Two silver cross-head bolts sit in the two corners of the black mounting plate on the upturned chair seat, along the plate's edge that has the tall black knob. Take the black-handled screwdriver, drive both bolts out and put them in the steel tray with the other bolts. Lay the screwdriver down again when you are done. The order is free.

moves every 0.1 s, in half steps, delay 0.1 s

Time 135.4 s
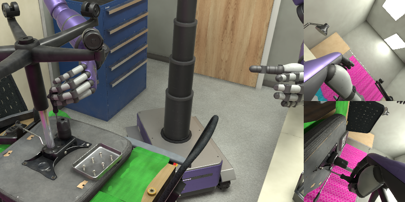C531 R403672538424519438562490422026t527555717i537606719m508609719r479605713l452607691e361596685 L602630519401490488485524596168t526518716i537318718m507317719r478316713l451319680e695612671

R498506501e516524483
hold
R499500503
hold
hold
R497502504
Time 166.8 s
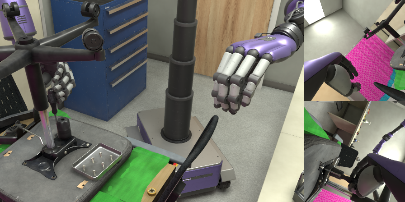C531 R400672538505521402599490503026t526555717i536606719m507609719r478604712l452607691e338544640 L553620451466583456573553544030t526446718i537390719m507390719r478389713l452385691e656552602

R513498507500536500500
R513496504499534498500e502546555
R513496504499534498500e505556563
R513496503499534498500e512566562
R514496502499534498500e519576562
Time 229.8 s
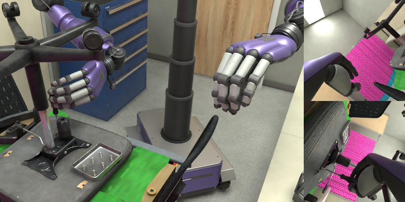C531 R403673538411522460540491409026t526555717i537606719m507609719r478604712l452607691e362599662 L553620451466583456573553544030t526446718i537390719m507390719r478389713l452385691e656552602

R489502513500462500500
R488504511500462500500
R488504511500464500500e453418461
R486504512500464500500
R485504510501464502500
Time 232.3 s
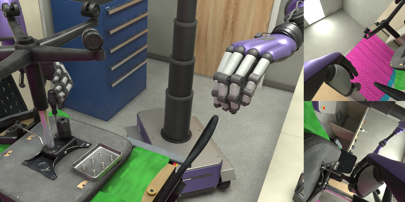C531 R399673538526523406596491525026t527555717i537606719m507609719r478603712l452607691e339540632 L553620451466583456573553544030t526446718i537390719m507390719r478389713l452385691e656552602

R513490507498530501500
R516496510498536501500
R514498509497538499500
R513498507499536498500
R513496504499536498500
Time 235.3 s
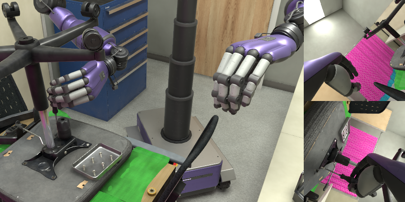C531 R403673537407523472526491404026t527555717i537606719m507609719r478603712l452607691e372610660 L553620451466583456573553544030t526446718i537390719m507390719r478389713l452385691e656552602

hold
R501500502
hold
hold
hold
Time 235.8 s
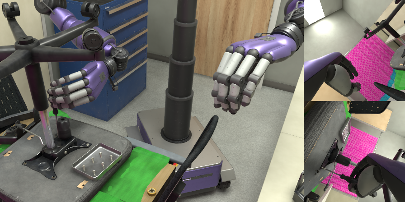C531 R403673537407523472526491404026t526555717i537606719m507609719r478603712l452607691e372610660 L553620451466583456573553544030t526446718i537390719m507390719r478389713l452385691e656552602

R497502506500484500500
R493504513500468500500
R490504516500462500500
R490504516500462500500
R489504513500462500500
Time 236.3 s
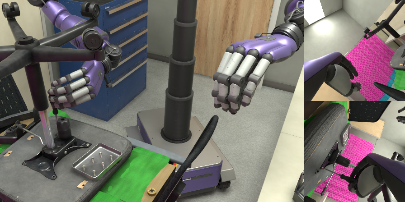C531 R403673538415523453547491412026t526555717i536606719m507609719r478604712l452607691e358594660 L553619451466583456573553544030t526446718i537390719m507390719r478389713l452385691e656552602

R488504511500462500500e447416467
R488504511500462500500e455418460
R486504512501464502500e461422459
R486504512503464501500
R487504509503464501500
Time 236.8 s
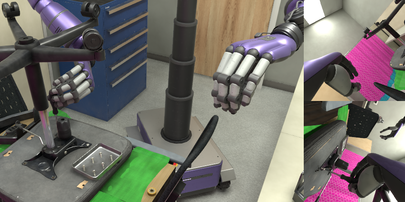C531 R402673539438522425575491435026t526555717i536606719m507609719r478604712l452607691e344567651 L553620451466583456573552544030t526446718i537390719m507390719r478389713l452385691e656552602

R484504508501466502500
R483504506501466502500
R483502506500464500500
R484504504500464500500
R483504502501466502500
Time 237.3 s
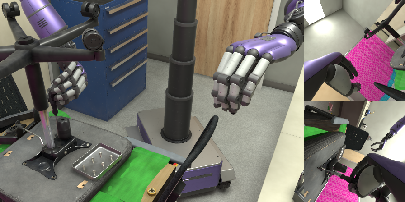C531 R402673539468522408593490465026t525555717i536606719m507609719r478604712l452607691e339549641 L553620451466583456573553544030t526446718i537390719m507390719r478389713l452385691e656552602

R483502502501466502500
R485502501501466502500
R484504499501466502500
R484504499501466502500
R484502499501464502500t505528491r500497499
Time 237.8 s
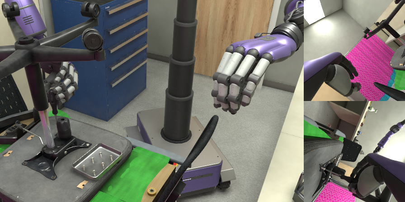C531 R400673539502522403600490500026t525555717i536606719m507609719r478604712l452607691e339542634 L553620451466583456573553544030t526446718i537390719m507390719r478389713l452385691e656552602

R486502498501464502500
R487504497501468502500
R492504497501482502500
hold
hold
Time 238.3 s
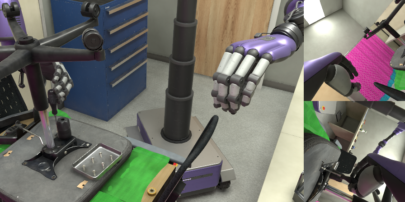C531 R399673538529522407596491527026t526555717i536606719m507609719r478604712l452607691e340543632 L553620451466583456573553544030t526446718i537390719m507390719r478389713l452385691e656552602

hold
hold
R498492505
R500484504500502500500
R506484503500516500500
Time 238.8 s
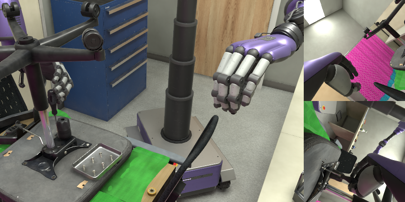C531 R399673539527523406596491525026t526555717i537606719m507609719r478604712l452607691e340540631 L553620451466583456573553544030t526446718i537390719m507390719r478389713l452385691e656552602

R513490504500530500500
R516496510500536500500
R514498509497538499500
R513498507499536498500
R513498504499536498500
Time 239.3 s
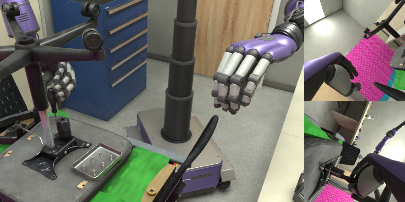C531 R400671538497523403600492495026t527555717i537606719m507609719r478604712l452607691e339540633 L553620451466583456573553544030t526446718i537390719m507390719r478389713l452385691e656552602

R515496503499536498500
R515496503499534498500
R514496502499534498500
R513498500499534498500
R513498500500536500500
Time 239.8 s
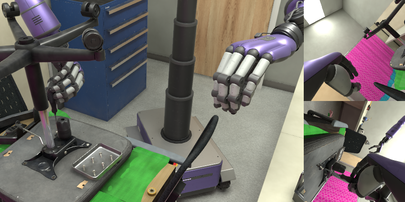C531 R401672539464523410592491461026t527555717i537606719m507609719r478604712l452607691e340551641 L553620451466583456573553544030t526446718i537390719m507390719r478389713l452385691e656552602

R512496498500536500500
R514496497499534498500
R512496496499534498500
R512498496499534498500
R511498494499536498500
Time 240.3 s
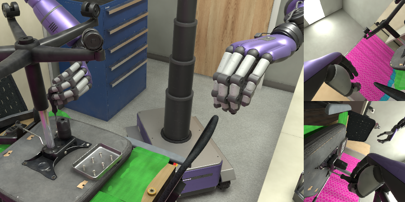C531 R402671538434523428572492431026t527555717i537606719m507609719r478604712l452607691e346572652 L553620451466583456573553544030t526446718i537390719m507390719r478389713l452385691e656552602

R512496492497536499500t503528491
R510496493497534499500
R510498493499534498500
R507498492499536498500
R506498490499536498500e585600485
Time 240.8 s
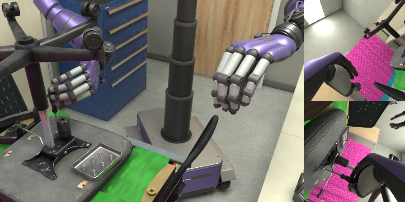C531 R403671538414523455544492411026t526555717i537606719m507609719r478604712l452607691e362599659 L553620451466583456573553544030t526446718i537390719m507390719r478389713l452385691e657552602

R507498492499532498500e583588477
R506500495500520500500e559558479
R503504501
R500504504
R499502503497496499500
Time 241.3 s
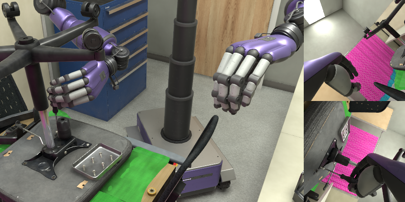C531 R403672537406523474525492403026t526555717i537606719m507609719r478604712l452607691e372610658 L553620451466583456573553544030t526446718i537390719m507390719r478389713l452385691e656552602

hold
hold
R499490503
R497482504
R499474503
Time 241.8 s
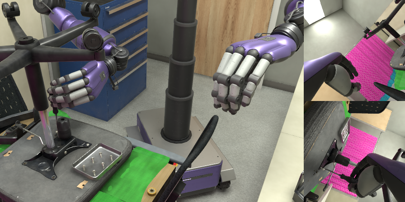C531 R403671537407523472526491404026t526555717i537606719m507609719r478604712l452607691e371609658 L553620451466583456573553544030t526446718i537390719m507390719r478389713l452385691e656552602

R504470503
R523472506500504500500
R546480510501510502500
R570490504499514503500
R583496491498514501500e609582457
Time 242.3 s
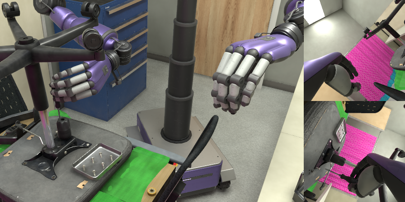C531 R410665538406524476522492403026t526555717i537606719m507609719r478604712l452607691e379615657 L553620451466583456573552544030t526446718i537390719m507390719r478389713l452385691e656552602

R586502476498514501500e617578444
R583506464500512500500
R575512457502512499500
R563514452501510497500e619552452
R546518449501510497500e615544465
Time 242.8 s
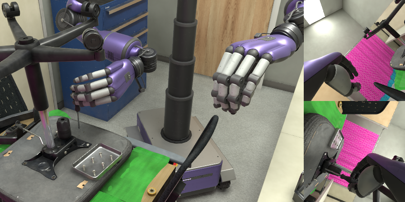C531 R431667531403521489509491401026t526555717i537606719m507609719r478604712l452607691e408632646 L553620451466583456573553544030t526446718i537390719m507390719r478389713l452385691e657552602

R532522454501508497500e594530465
R519522463499504498500t502527491
R510522475498500496500
R501514488
hold
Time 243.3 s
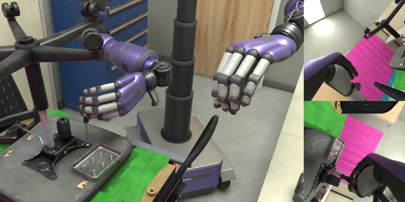C531 R438673521402521498500491400026t526555717i537606719m507609719r478604712l452607691e424637640 L553620451466583456573553544030t526446718i537390719m507390719r478389713l452385691e657552602

hold
R496498502
hold
hold
R498506501
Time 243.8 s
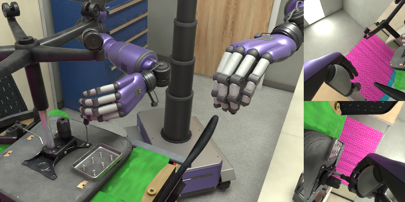C531 R438674520403523496502491400026t526555717i537606719m507609719r478604712l452607691e422636641 L553620451466583456573552544030t526446718i537390719m507390719r478389713l452385691e656552602

R499512498
R499510498
hold
hold
hold
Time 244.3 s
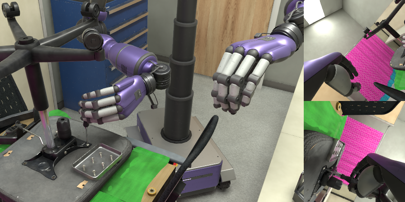C531 R438676519403522496502491400026t526555717i537606719m507609719r478604712l452607691e423637641 L553620451466583456573553544030t526446718i537390719m507390719r478389713l452385691e657552602

R499502503
R500506504
hold
hold
hold
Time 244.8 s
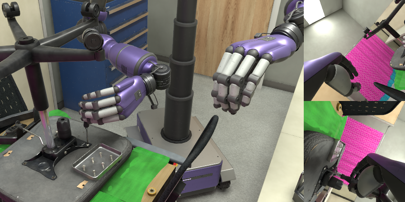C531 R438677520403523496502491400026t526555717i537606719m507609719r478604712l452607691e423637641 L553620451466583456573553544030t526446718i537390719m507390719r478389713l452385691e657552602

R498500501
hold
R499500503500496500500
R499504507500488500500
R497506511500480500500
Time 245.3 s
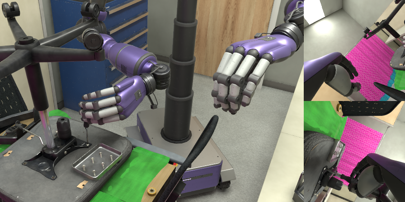C531 R438677520403523492506491401026t526555717i536606719m507609719r478604712l452607691e420636642 L553620451466583456573553544030t526446718i537390719m507390719r478389713l452385691e657552602

R497504511500476500500
R497504511500480500500
R497504506500488500500
hold
hold
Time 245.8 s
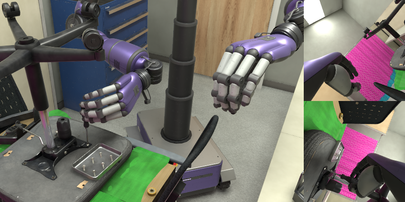C531 R438677520405523479520491402026t526556717i536607719m507610719r478604712l452607691e410633647 L553620451466583456573553544030t526446718i537390719m507390719r478389713l452385691e656552602

hold
R497504506502486499500
R497504511502474499500
R497506511500480500500
R497506506
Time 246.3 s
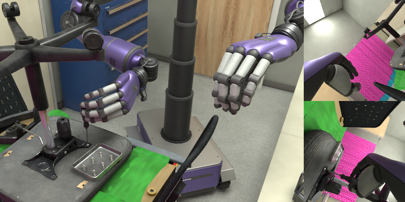C531 R438677521408523469530491405026t526557717i536607720m507610719r478605712l452607691e402630650 L553619451466583456573553544030t526446718i537390719m507390719r478389713l452385691e656552602

hold
hold
R497506506500486500500e478486489
R497506511500476500500
R494506510502480499500t503525493i499478492m500494498r501495498
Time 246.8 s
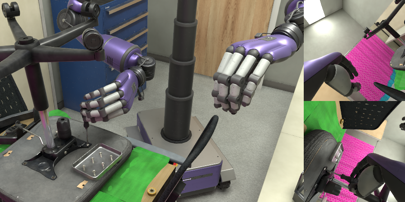C531 R438677521410522462537491408026t526557716i536608720m507610720r478605713l452607691e396627651 L553620451466583456573553544030t526446718i537390719m507390719r478389713l452385691e656552602

hold
hold
hold
R497506506500486500500
R496506509500476500500
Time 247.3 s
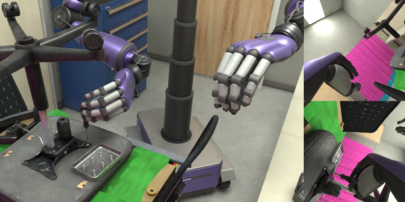C531 R438677521413523457542491410026t525557716i536608720m507610720r478605713l452607691e392624652 L553620451466583456573553544030t526446718i537390719m507390719r478389713l452385691e656552602

R496506509500480500500
R497506506500490500500
hold
hold
R496506505500488500500
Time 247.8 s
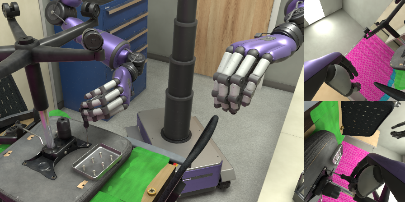C531 R437677521416523451549491413026t526557716i536608720m506610720r478605713l452607691e386620653 L554620451466583456573553544030t526446718i537390719m507390719r478389713l452385691e656552602

R495506507500478500500
hold
R497508504500490500500
hold
hold
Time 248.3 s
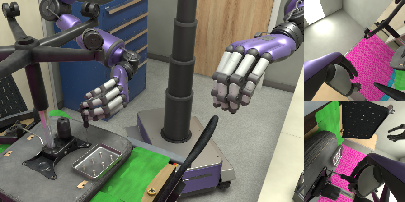C531 R437677521421523443556491418024t525558716i536608720m507609719r478603712l452607691e380616653 L553620451466583456573552544030t526446718i537390719m507390719r478389713l452385691e656552602

Ri500476492m501495498r500499500l500499500
R499504503500504500500
R501504497500520500500
R505506493502532499500e597566475
R507506492503538501500e613570466
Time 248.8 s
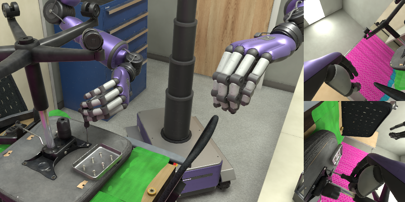C531 R437677520414523453545490412024t526557717i537607720m507609719r478604712l452606691e389622652 L553620451466583456573553544030t526446718i537390719m507390719r478389713l452385691e657552602

R508506494503536501500t504524493r500497499
R506504495503534501500
R504504495502530499500
R504504495502526499500
R504504498502520499500t505526492m500498499
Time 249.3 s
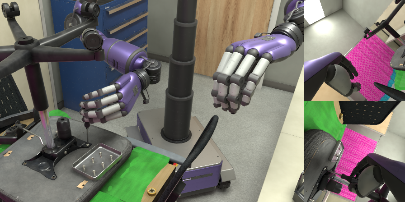C531 R438677520404523481517490402023t524556717i537605719m507607718r478602712l452606691e412634646 L553620451466583456573553544030t526446718i537390719m507390719r478389713l452385691e657552602

hold
hold
hold
hold
R498500501503506501500t507526492m500499500
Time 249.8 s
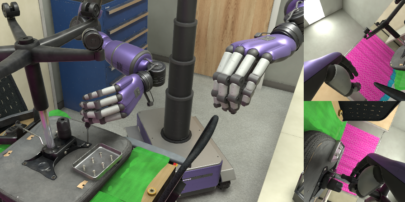C531 R438677520404523485513490401023t524556717i537605719m507606718r478601711l452606691e415635645 L553620451466583456573553544030t526446718i537390719m507390719r478389713l452385691e656552602

R498494501503510501500
R500486500
R500480500500506500500
hold
R499492503
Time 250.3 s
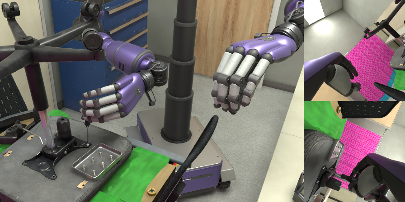C531 R438674520403523491508491401023t525557717i538605719m507607718r478601711l452606691e419636643 L553620451466583456573553544030t526446718i537390719m507390719r478389713l452385691e657552602

R499498503
hold
hold
R501490502e528498492 L500484504e452510493
R501476502e540492508 L500470504e452492493
R499458503e548482518 L500452504e453472493
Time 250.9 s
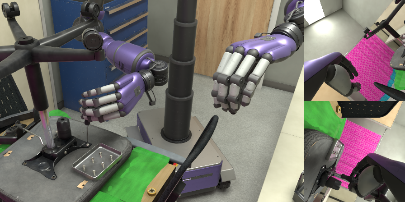C531 R438673520403522491507491401023t525557717i538605719m507607718r478601711l452606691e421635646 L553619451466583456573553544030t526446718i537390719m507390719r478389713l452385691e657550602

R500448504t507525492e549474520 L500440504e455460492
R500442504e544470516 L500436504e457456491
R502452504e538468508 L499446503e454462490
R501458502e534468500 L501456502e451472492
R499460503e536468500 L499456503e452476493
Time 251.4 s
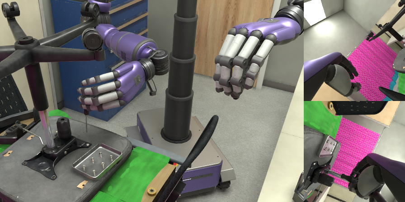C531 R438660520403523491507491401023t526557717i538606719m507607718r478601711l452606691e429627654 L553605451466583456573553544030t526446718i537390719m507390719r478389713l452385691e657535602

R499458503e536468500 L500452504e453474493
R500460504e538468499 L501452506e452474493
R501460502e540466499 L500454504e451474492
R499466503e546466501 L499460503e447478494
R499478503e546476501 L499474503e444490493
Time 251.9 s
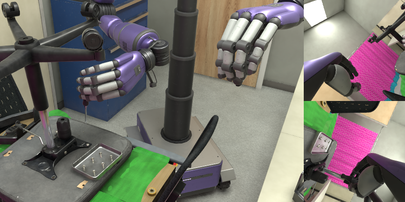C531 R438649520403523491507491401023t526557717i538606719m507607718r478601711l452606691e436617660 L553595451466583456573553544030t526446718i537390719m507390719r478389713l452385691e657524601

Re536492495 Le447506494
hold
Rt508525493
hold
hold
